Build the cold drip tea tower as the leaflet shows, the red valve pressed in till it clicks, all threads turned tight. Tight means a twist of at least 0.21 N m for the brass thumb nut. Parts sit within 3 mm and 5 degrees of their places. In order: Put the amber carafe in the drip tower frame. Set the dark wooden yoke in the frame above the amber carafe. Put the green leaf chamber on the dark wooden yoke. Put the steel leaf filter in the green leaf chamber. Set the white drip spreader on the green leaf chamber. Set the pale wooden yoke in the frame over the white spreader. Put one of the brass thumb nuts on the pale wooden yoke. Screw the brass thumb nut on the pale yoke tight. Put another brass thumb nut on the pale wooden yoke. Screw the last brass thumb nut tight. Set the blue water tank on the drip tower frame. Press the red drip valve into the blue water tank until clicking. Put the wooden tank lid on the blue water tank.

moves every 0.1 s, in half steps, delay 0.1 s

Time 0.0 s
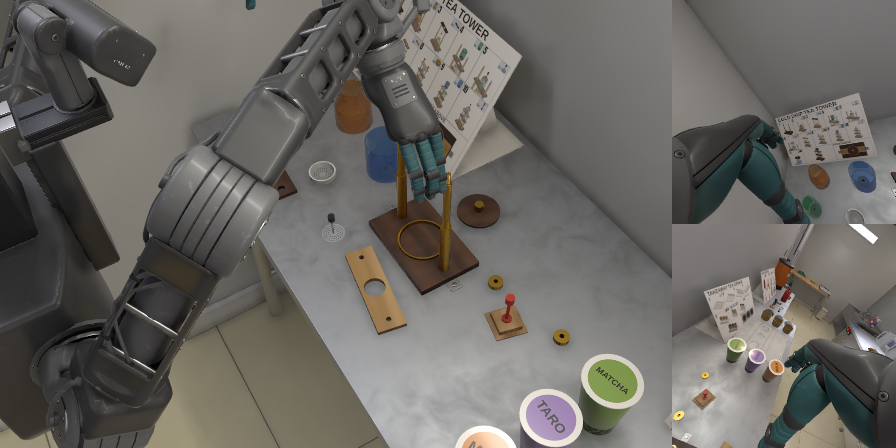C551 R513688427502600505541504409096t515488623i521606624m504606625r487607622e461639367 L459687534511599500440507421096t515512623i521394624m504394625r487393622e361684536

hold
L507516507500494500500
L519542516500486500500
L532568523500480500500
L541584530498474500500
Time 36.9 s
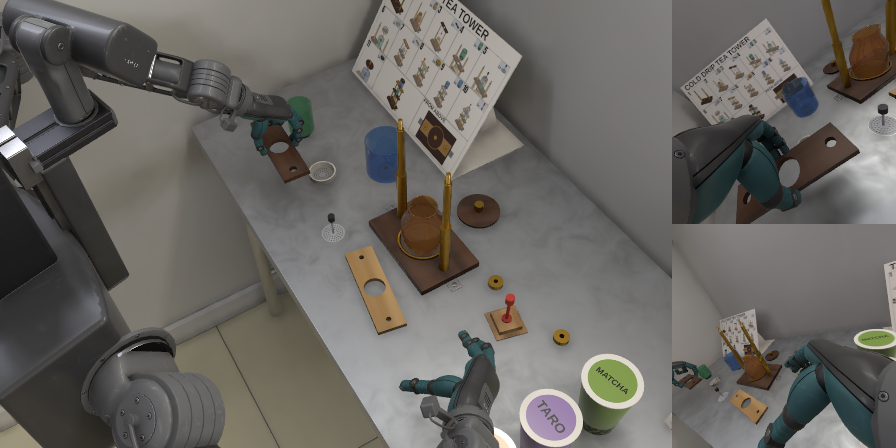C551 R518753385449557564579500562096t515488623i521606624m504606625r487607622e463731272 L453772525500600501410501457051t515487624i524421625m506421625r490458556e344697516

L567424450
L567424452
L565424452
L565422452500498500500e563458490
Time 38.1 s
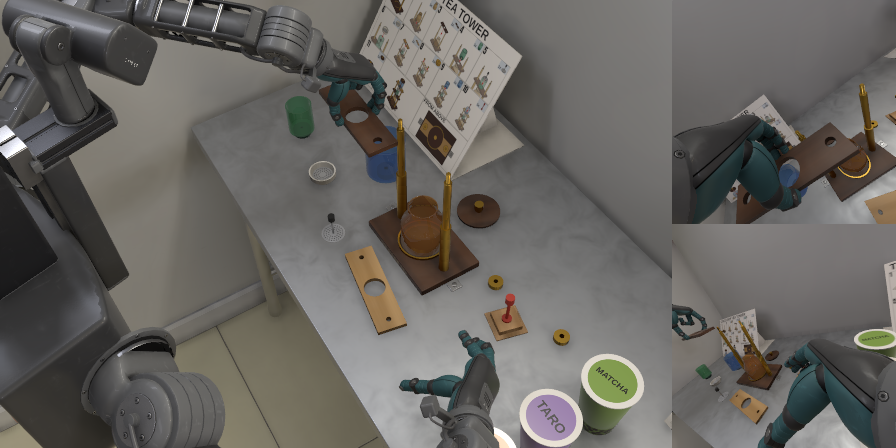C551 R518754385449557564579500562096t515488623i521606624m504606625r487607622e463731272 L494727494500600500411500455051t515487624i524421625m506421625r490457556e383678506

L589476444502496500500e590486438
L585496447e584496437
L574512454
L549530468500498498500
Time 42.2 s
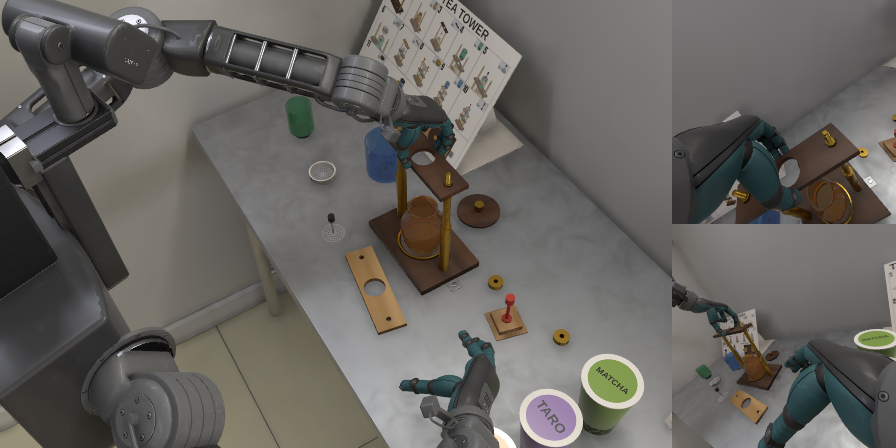C551 R518754385449557564579500562096t515488623i521606624m504606625r487607622e463731272 L520739477501600501413501451051t515487624i524421625m506421625r490456556e410684489

L500542500502500500500
L500544500
L500546498
L500548500
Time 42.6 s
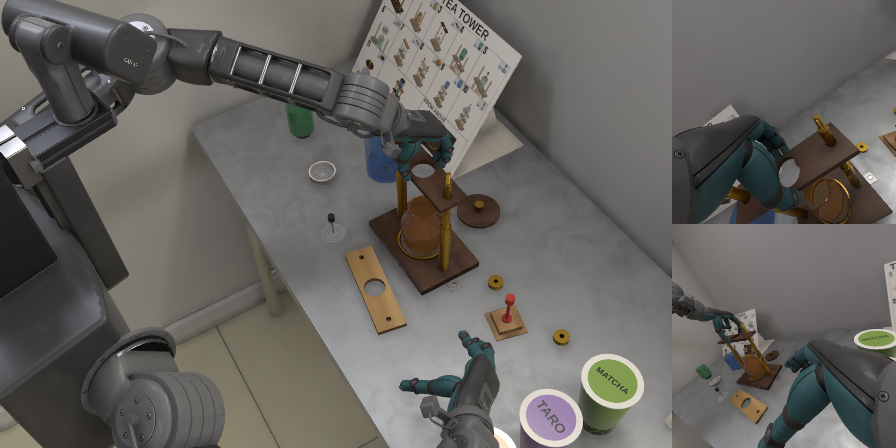C551 R518754385449557564579500562096t515488623i521606624m504606625r487607622e463731272 L520747477500600502413501451051t515487624i524421625m506421625r490456556e410687489

L500546500
L498546500502502500500
L500542500
L500538500
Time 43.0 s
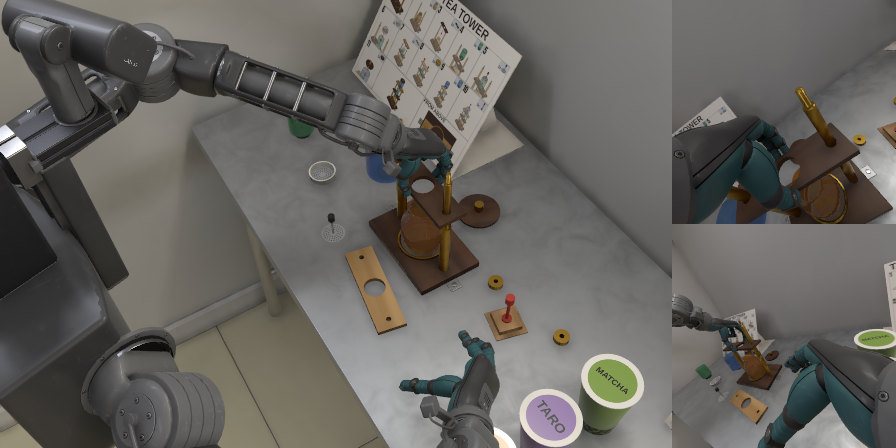C551 R518753385449557564579500562096t515488623i521606624m504606625r487607622e463731272 L520757477500600502413501452051t515487624i524421625m506421625r490456556e411692489

L500530500
L500522500
L500512500
hold
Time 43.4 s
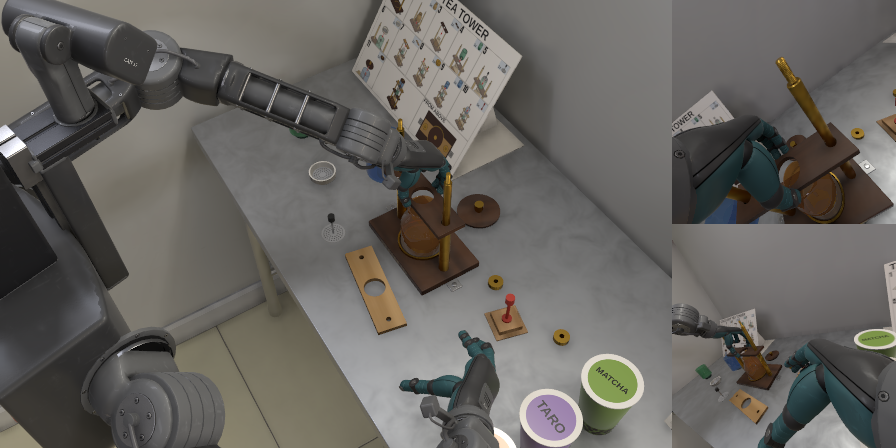C551 R518753385449557564579500562096t515488623i521606624m504606625r487607622e463731272 L520764477500600502412502452051t515487624i524421625m506421625r490456556e412695489

hold
L500500500
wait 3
Lt501486498i499507499m500507498
L500502500t500498500i500501500m500501500
L500504500t500502500i500498500m500498500
Lt500503500i500496500m500496500
Lt500507500i500492500m500492500r500501501
Lt500508500i500491500m500491500r500502505
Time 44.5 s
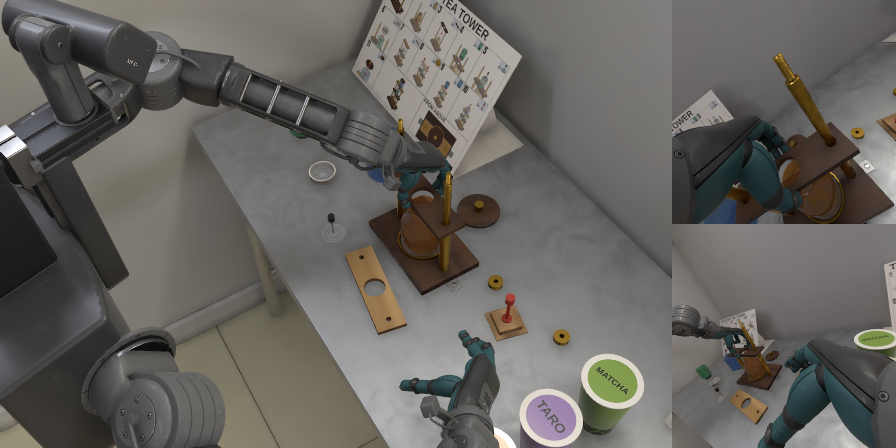C551 R518754385449557564579500562096t515488623i521606624m504606625r487607622e463731272 L520764477500600502412501452057t515490624i524418625m506418625r490456556e412695489

Lt500505500i500494500m500494500r500501505
Lr500501505
Lr500501505
hold
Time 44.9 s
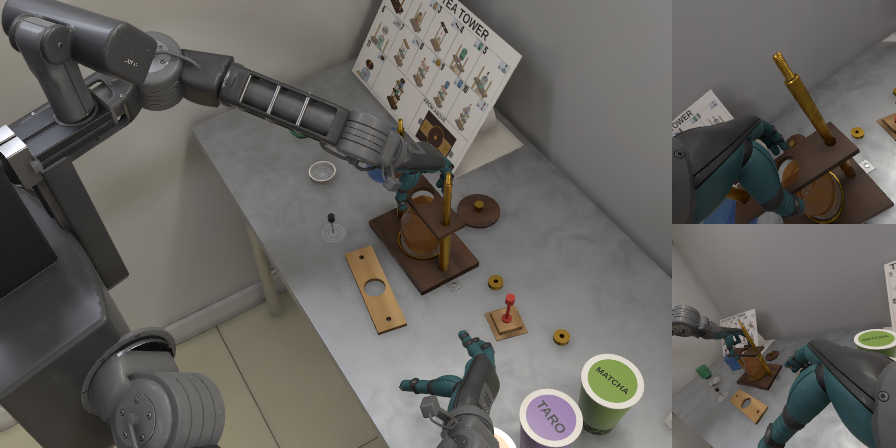C551 R518753385449557564579500562096t515488623i521606624m504606625r487607622e463731272 L520764477500600502412502452070t515496624i524411625m506411625r490458561e412695489

Lr500501503
hold
L500494500
L500482500
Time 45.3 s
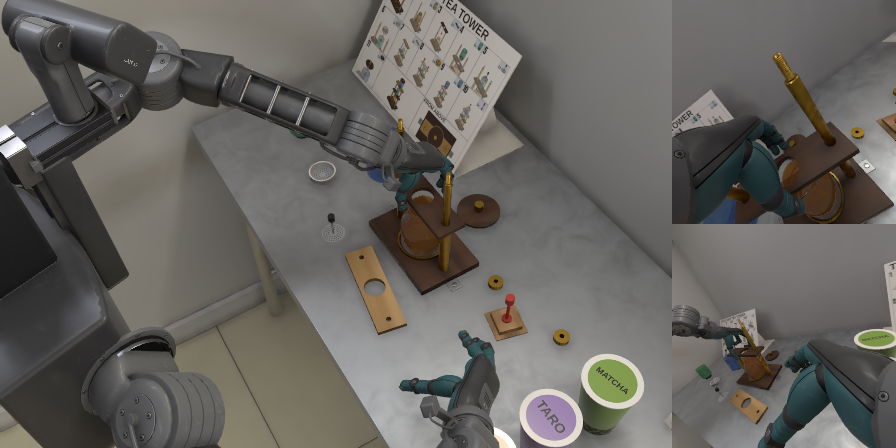C551 R518753385449557564579500562096t515488623i521606624m504606625r487607622e463731272 L520764477500600502412502452070t515496624i524411625m506411625r490460566e412695489

L500470500
L500466498
L500470498
L500482500
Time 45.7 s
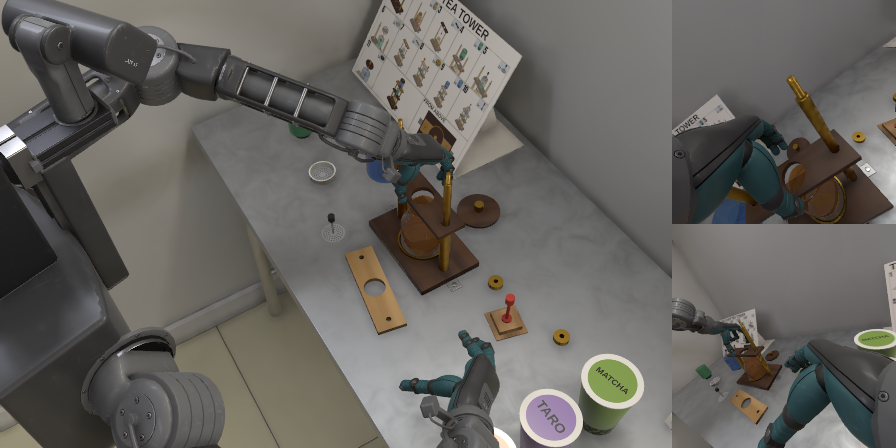C551 R518753385449557564579500562096t515488623i521606624m504606625r487607622e463731272 L520758477501600502412502452070t515496624i524411625m506411625r490460566e411693489

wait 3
Li500499500
Lt500503500i500496500m500498500r500501503
Lt500508501i499491501m499493501r500501520
Lt500513499i498486499m498487500r498479547
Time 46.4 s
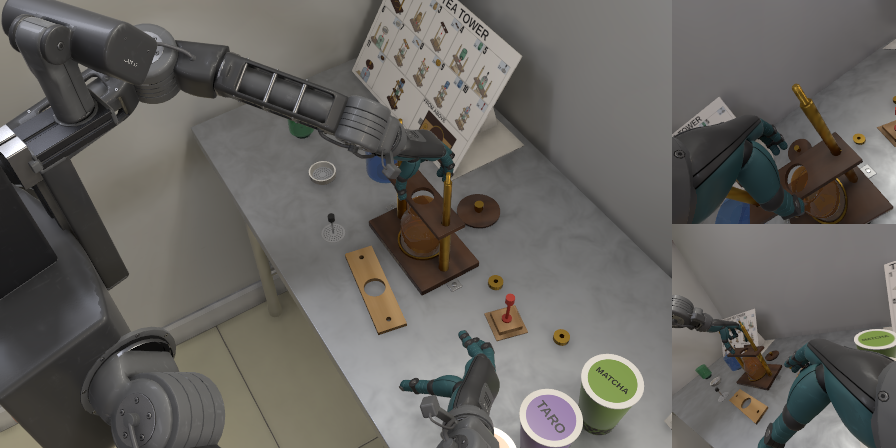C551 R518753385449557564579500562096t515488623i521606624m504606625r487607622e463731272 L520757477500600502412502452074t515498624i524408625m506410625r490461568e411692489

Lt501512498i497491499m498486499r497445551
Li498493498m498490499r498440534
Lm499495500r500454508
Lr500482498
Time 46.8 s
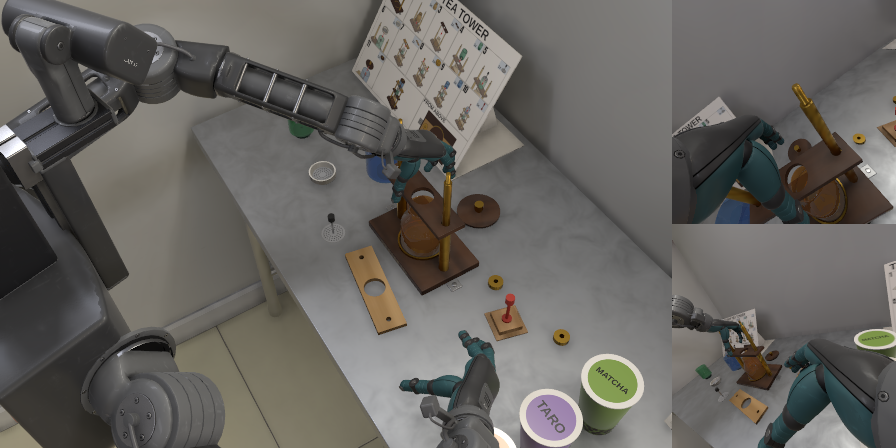C551 R518753385449557564579500562096t515488623i521606624m504606625r487607622e463731272 L520757477500600502412502452096t515511623i521395624m504394625r487407624e411692489

Lr500491498
L498492500t500491502i500510502m500505500r500503499
L498466500496498498500r500505500
L498434504491496493500m500505500
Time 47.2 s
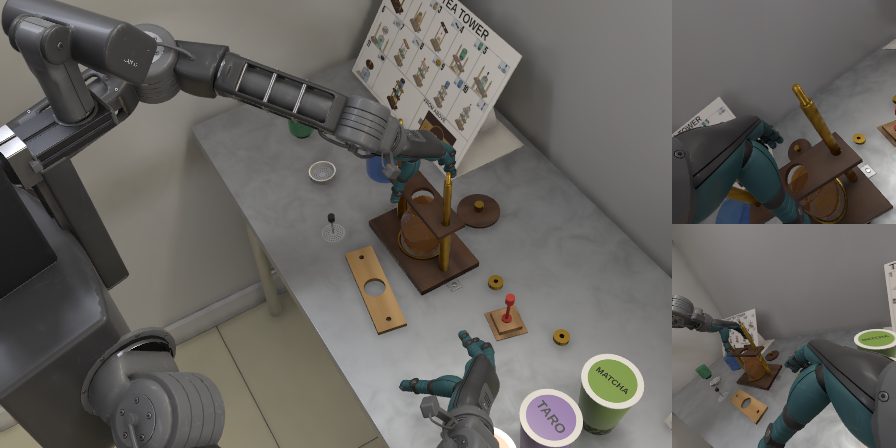C551 R518753385449557564579500562096t515488623i521606624m504606625r487607622e463731272 L519756477500600502412501452096t515510623i521396624m504395625r487396622e411691489

L495410508485496489500i500502500m500505500r500504500
L491398509481494484500m500505500
L489392511478494482500m501500500
L487394513476494480500t500501500m500501500
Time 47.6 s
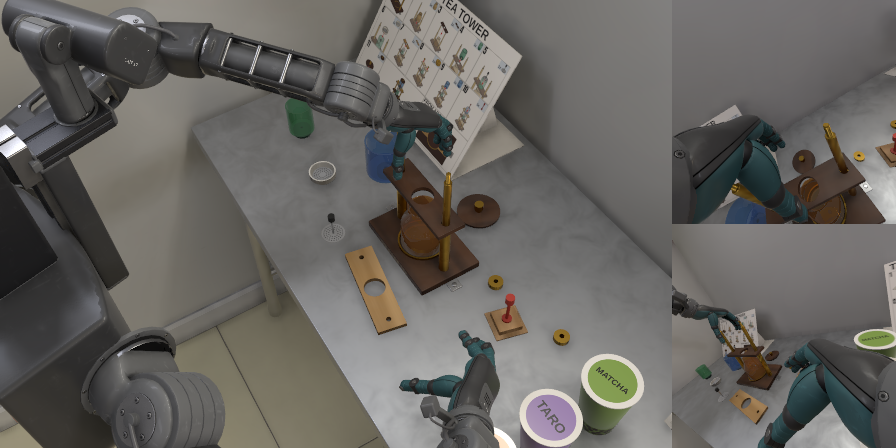C551 R518753385449557564579500562096t515488623i521606624m504606625r487607622e463731272 L518736478510599491415504448085t515503625i521404626m504402625r488403621e403684495

L485398515474492480500t500498500i500502500m500501500
L482404516472492477500t500492501i500505501m500504500
L482414516470494477500t500486501i500508501m500505500
L482426518470494477500t500502499i500497500m500501500
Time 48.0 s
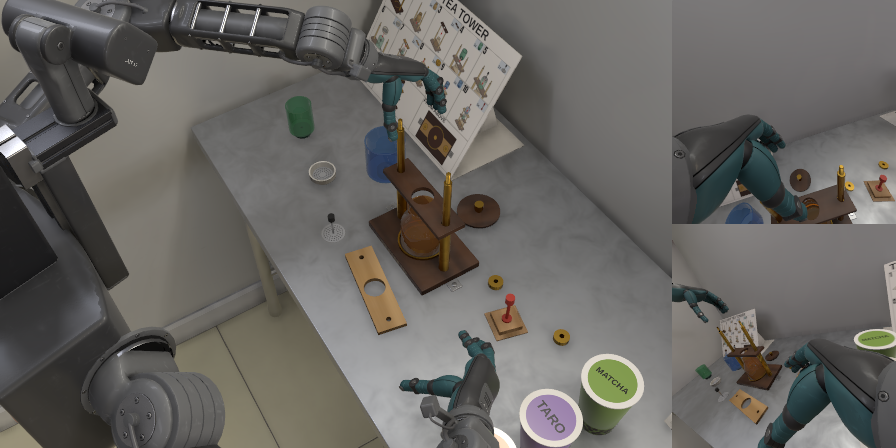C551 R518753385449557564579500562096t515488623i521606624m504606625r487607622e463731272 L516715481526592473418506443078t515498625i521407626m504404625r488403621e393681502

L480438520470494477500i500495499m500499500
L478448522472496475500
L476462522472498475500
L476476522470498477500m500499500
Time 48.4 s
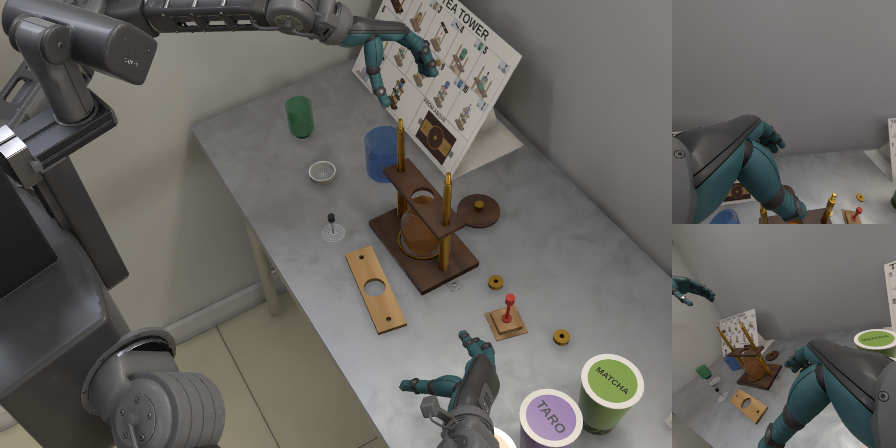C551 R518753385449557564579500562096t515488623i521606624m504606625r487607622e463731272 L512701484542579455421507439082t515502624i521404625m504404625r488403621e382685508

L474490526468500477500
L471502528470500477500e448540523
L467514531470500477500
L463526535470500477500
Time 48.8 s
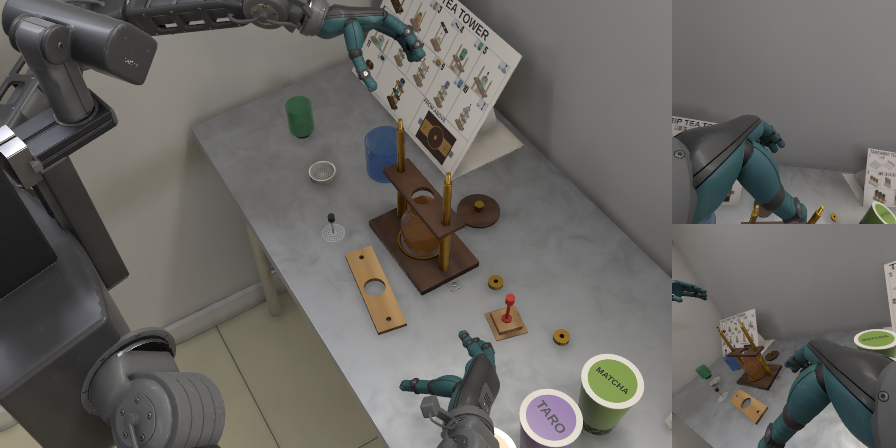C551 R518753385449557564579500562096t515488623i521606624m504606625r487607622e463731272 L507699488553561441423506437083t515502624i521404625m504404625r488403621e374691512

L456542542468498477500
L450554548470496479500
L443566555474494482500
L439572557477492484500
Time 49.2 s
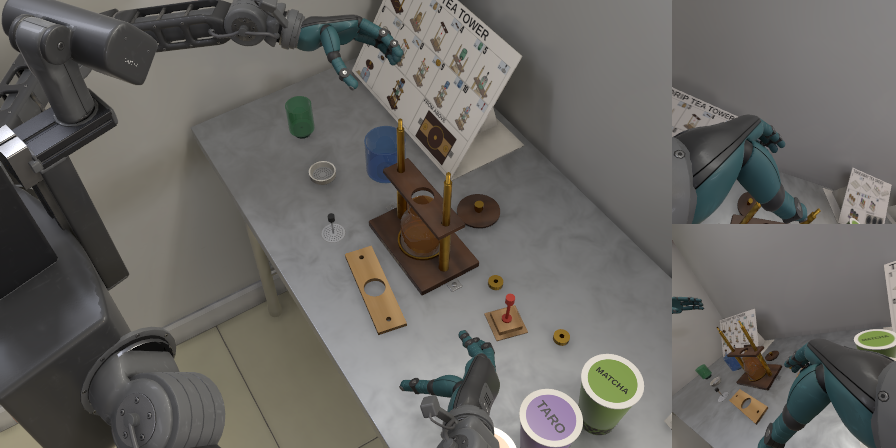C551 R518753385449557564579500562096t515488623i521606624m504606625r487607622e463731272 L499706497562538431424504435083t515502624i521404625m504404625r488403621e361705516

L439574557483490486500
L438572559489488491500
L437570559492484495500
L437568559496482498500
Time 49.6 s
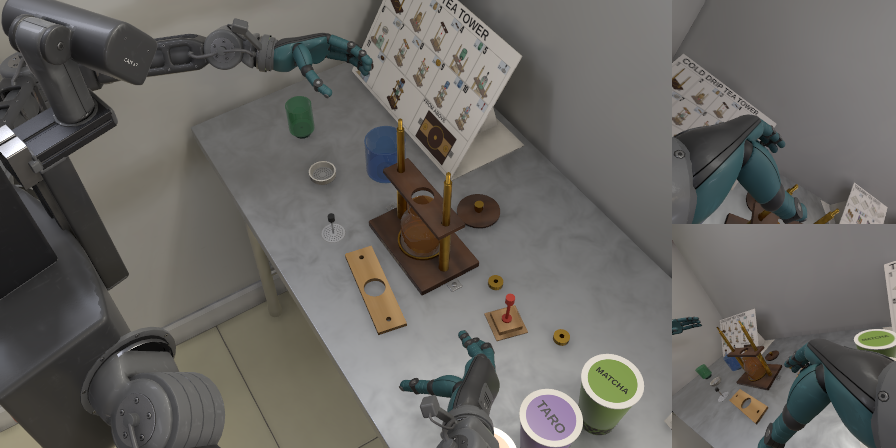C551 R518753385449557564579500562096t515488623i521606624m504606625r487607622e463731272 L486721510570522432430502429083t515502624i521404625m504404625r488403621e346719514

L437564559500480502500
L437562559502478504500
L439556557503476506500
L443552551505478507500
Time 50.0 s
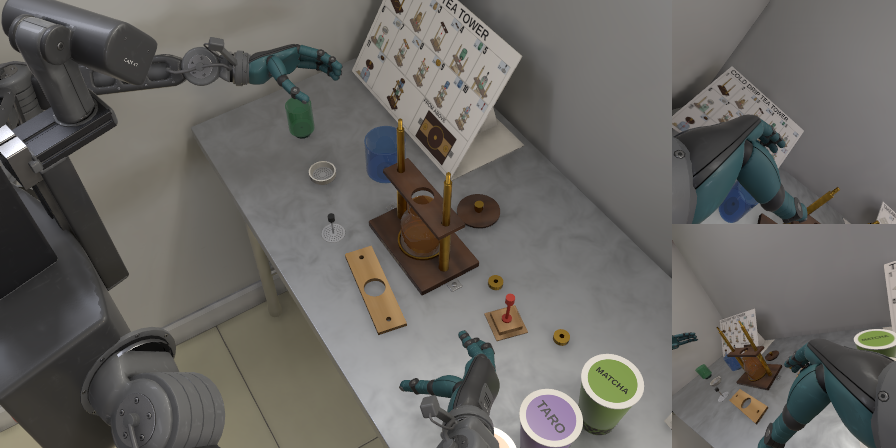C551 R518753385449557564579500562096t515488623i521606624m504606625r487607622e463731272 L471736525580523445443501418083t515502624i521404625m504404625r488403621e330721511

L456538542505482507500e476436504
L469530531503486506500e493434507
L471522532501486506500e492448503
L471526528501488506500e490470499
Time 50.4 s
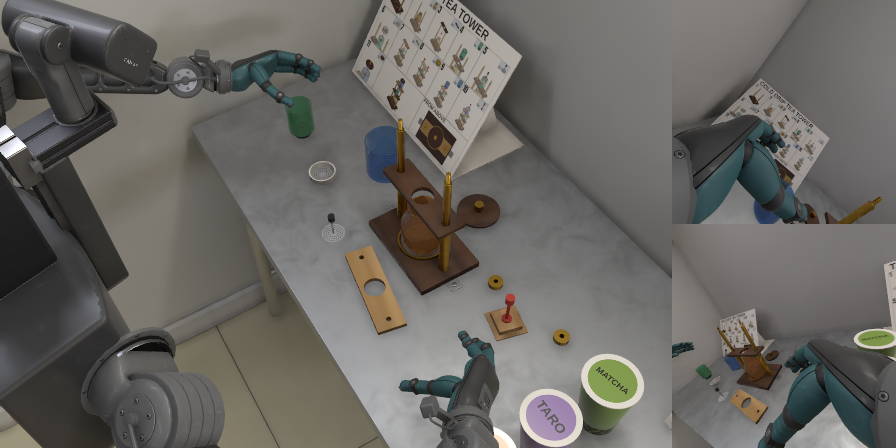C551 R518753385449557564579500562096t515488623i521606624m504606625r487607622e463731272 L464743532585527455453502412083t515502624i521404625m504404625r488403621e327711512

L472528526501488506500e492476499
L460538539503482510500
L447550553505474514500
L440558563506470519500
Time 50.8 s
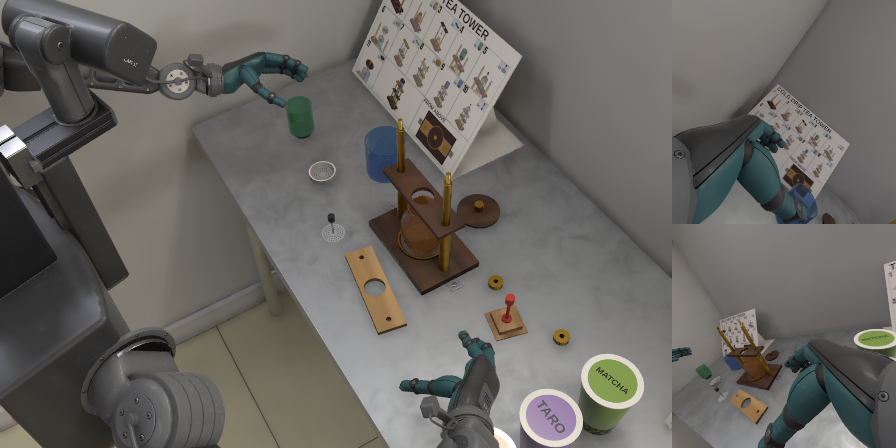C551 R518754385449557564579500562096t515488623i521606624m504606625r487607622e463731272 L457750540588532465462501407083t515502624i521404625m504404625r488403621e324705512

L442562563504468520500
L450564560502470520500
L459562555502472520500
L478556542501476516500
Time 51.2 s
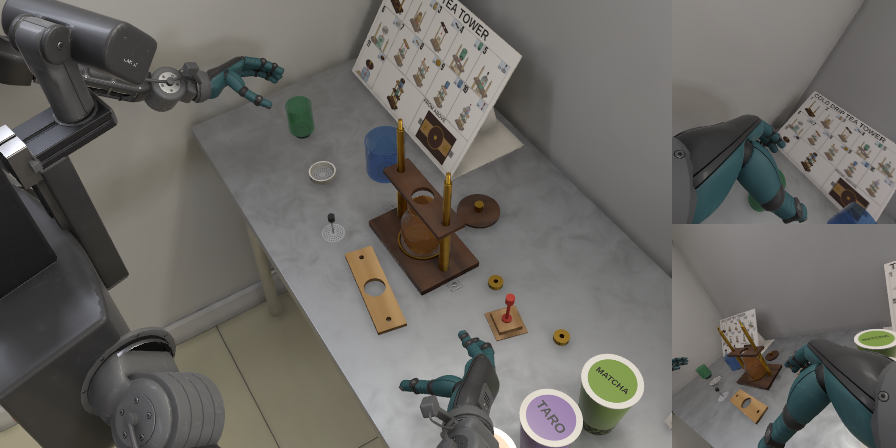C551 R518754385449557564579500562096t515488623i521606624m504606625r487607622e463731272 L444765556588546488486500401083t515502624i521404625m504404625r488403621e326699512

L497548528501484512500
L507530513499492506500
L504512504
hold
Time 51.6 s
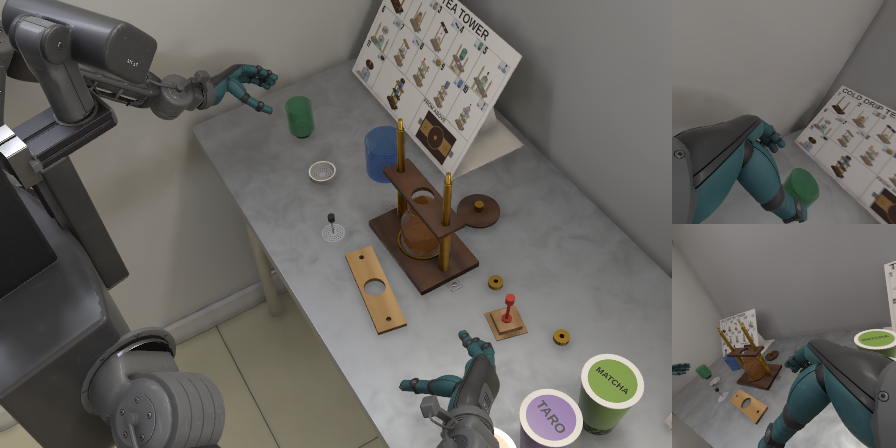C551 R518753385449557564579500562096t515488623i521606624m504606625r487607622e463731272 L443773561585552497496500400083t515502624i521404625m504404625r488403621e332698514

hold
L514512499
L530526497
L538536497
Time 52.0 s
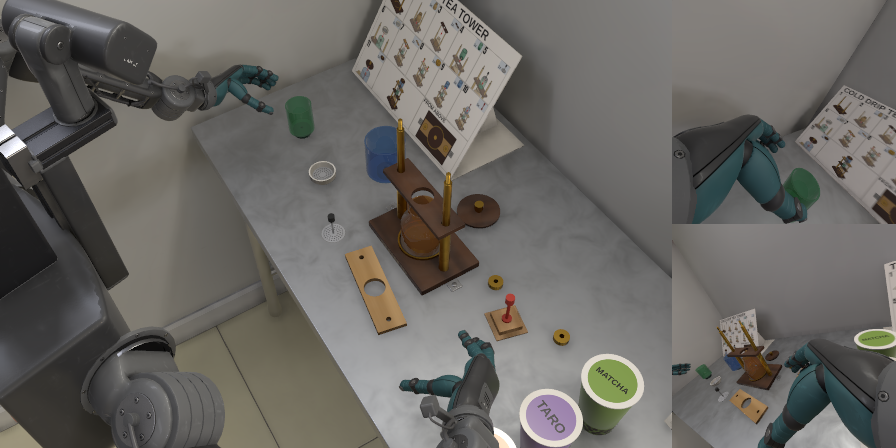C551 R518754385449557564579500562096t515488623i521606624m504606625r487607622e463731272 L445775561585552497496500400083t515502624i521404625m504404625r488403621e336699515

L540536498
L540538498
L540536498
L532532499
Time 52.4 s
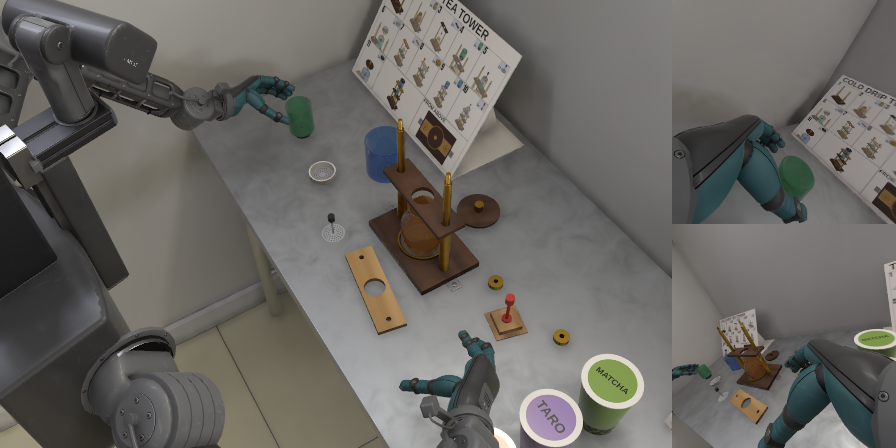C551 R518754385449557564579500562096t515488623i521606624m504606625r487607622e463731272 L453782561585552497496500400083t515502624i521404625m504404625r488403621e344703516

L524522500
L512512501
hold
hold
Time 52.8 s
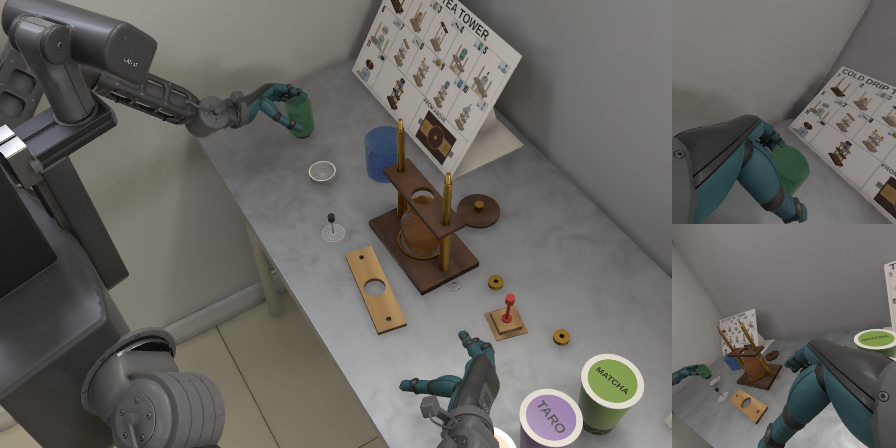C551 R518753385449557564579500562096t515488623i521606624m504606625r487607622e463731272 L458787560585552497496500400083t515502624i521404625m504404625r488403621e350706516

hold
Lt500494500i500505500m500505500r500505500
hold
Lt499494500i500505500m500505500r500505500
Lt499495500i500505500m500505500r500505500
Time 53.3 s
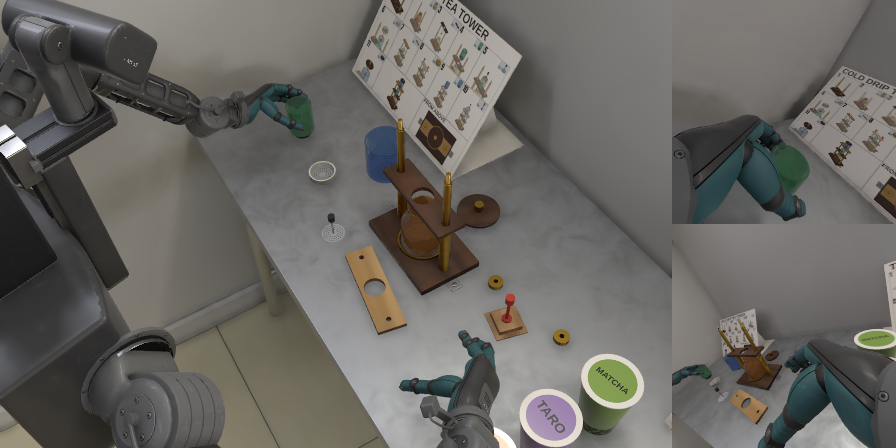C551 R518753385449557564579500562096t515488623i521606624m504606625r487607622e463731272 L458787560585552497496500400073t515497624i521409625m504408625r488408621e350706516

Lt500495500i500505500m500505500r500505500
Lt500495500i500505500m500505500r500505500
Lt500495500i500505500m500505500r500505500
Lt500495500i500505500m500505500r500505500
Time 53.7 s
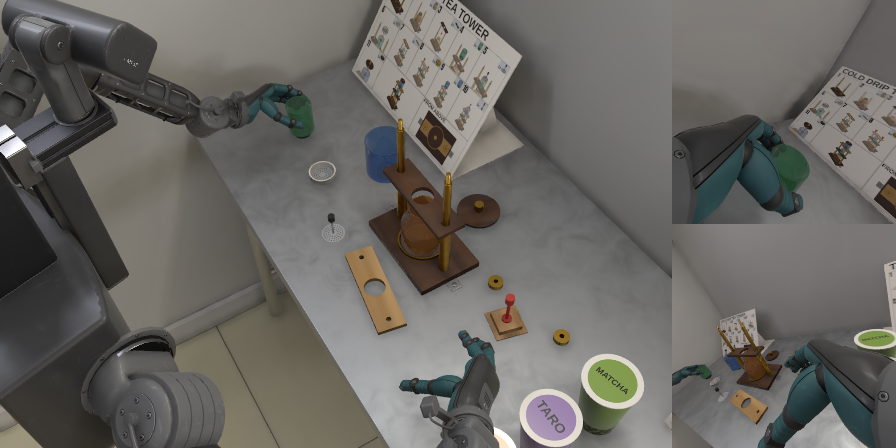C551 R518753385449557564579500562096t515488623i521606624m504606625r487607622e463731272 L458787560585552497496500400062t515491624i521414625m504414625r488413621e350706516

Lt500496500i500505500m500505500r500505500
Lt500496500i500505500m500505500r500505500
Lt500501500i500505500m500505500r500505500
Li500505500m499500500r500505500
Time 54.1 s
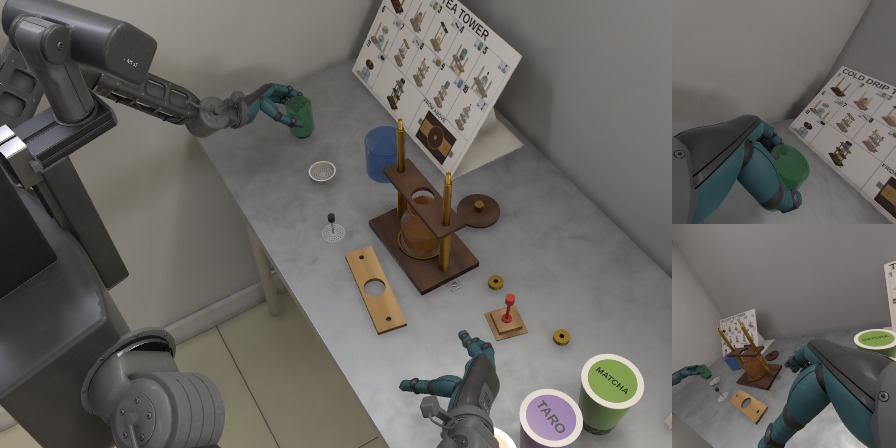C551 R518753385449557564579500562096t515488623i521606624m504606625r487607622e463731272 L458787561585552497496500400054t515489624i521421625m504419626r488420621e350706516

Lt500494500i500501500m500501500r500504500
Lt501487499i500502499m500501499
Lt501482498i500505499m500504499
Lt500484498
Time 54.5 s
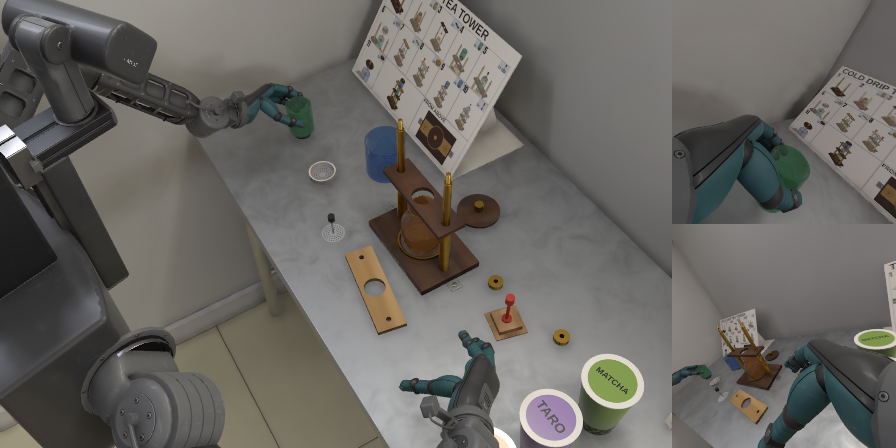C551 R518754385449557564579500562096t515488623i521606624m504606625r487607622e463731272 L458787560585552497496500400052t516487624i521421625m504419625r488422622e350706516

Li500508499m500506499
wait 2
L500482498t499485498
L501460492500498500500
L506440476500490500500
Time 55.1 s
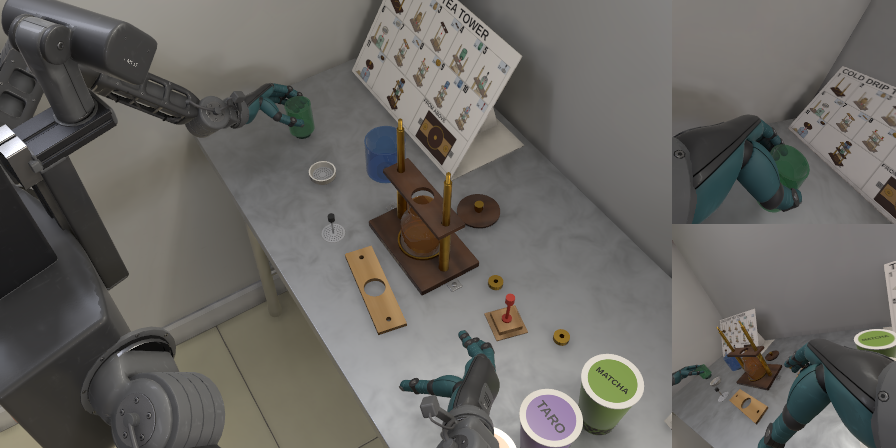C551 R518753385449557564579500562096t515488623i521606624m504606625r487607622e463731272 L458785560585552497496500400051t516487624i521422625m504420625r488422622e350705516

L510432453500484500500
L517434425500478500500
L518442407500472500500
L523450396500470500500
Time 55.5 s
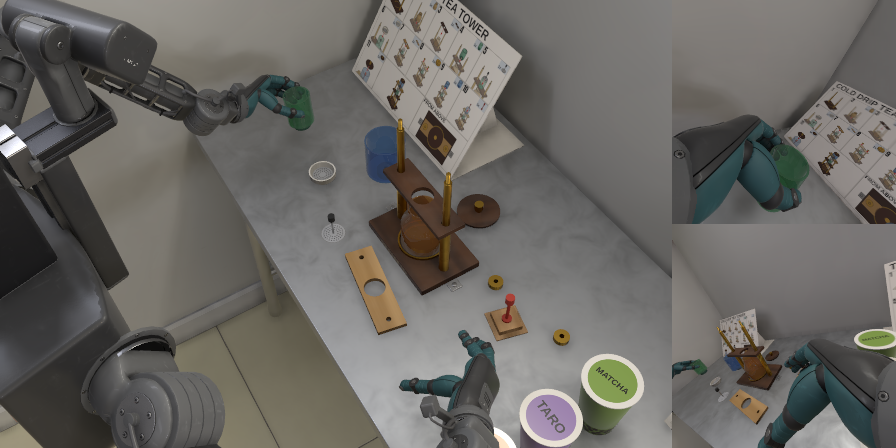C551 R518754385449557564579500562096t515488623i521606624m504606625r487607622e463731272 L460772551585552506507500400051t515487624i521422625m504420625r488422622e349695516

L526456392500470498500
L528462390500472498500e579480491
L528466390500472500500
L532468390500474500500
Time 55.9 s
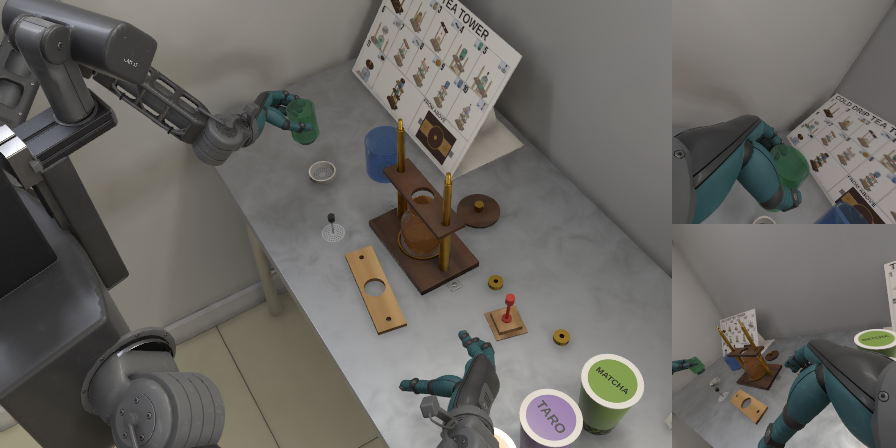C551 R518754385449557564579500562096t515488623i521606624m504606625r487607622e463731272 L464761527582551527531500405051t515487624i521422625m504420625r488422622e366688514

L536472389500478500500
L540474391500482500500
L544474393500484500500
L550474396500486500500e610482442
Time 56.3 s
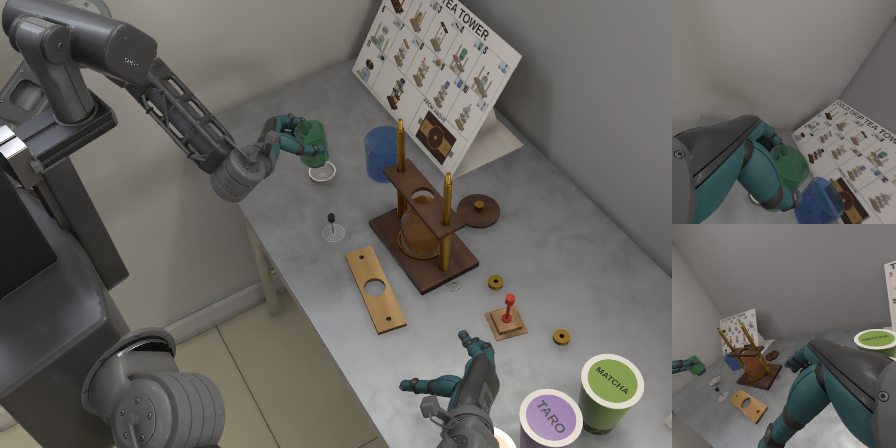C551 R518754385449557564579500562096t515488623i521606624m504606625r487607622e463731272 L470756507577551538544499410051t515487624i521422625m504420625r488422622e382689509

L557474401500490500500e611460424
L566472410500494500500e597472422
L575474420500496502500e578496433
L588474440e566506438
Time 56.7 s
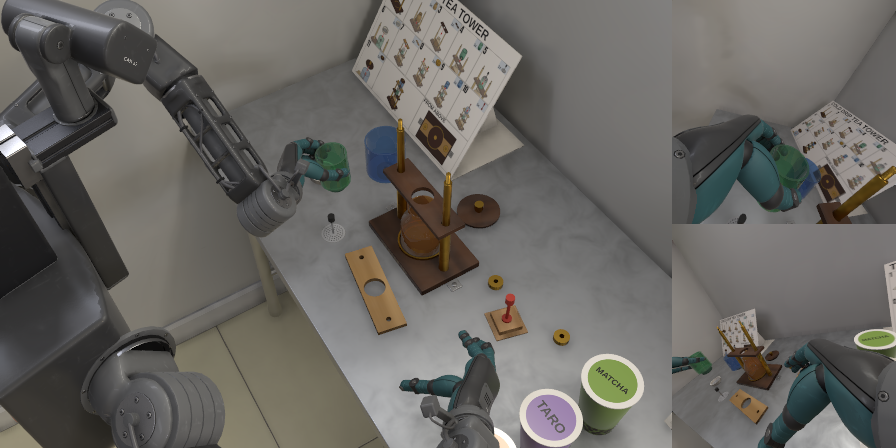C551 R518753385449558564579500562096t515488623i521606624m504606625r487607622e463731272 L482751486574551544551499414051t515487624i521422625m504420625r488422622e403684495

L598472457500502502500e555508443
L605472475500506500500e544534460
L605476491500506500500e535552471
L594490508500506500500e531528465
